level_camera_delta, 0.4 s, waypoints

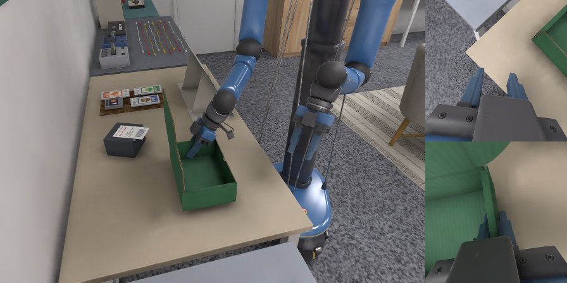R -91 646 829, -55 82 -15, -26 1 97, 13. L 240 520 666, -32 86 -39, -78 -1 63, 42. Base. Camera 1492, -1 58 81, 100 1 0

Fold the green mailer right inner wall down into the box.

R495514499500500500491 L499500501500500500500 B500499500
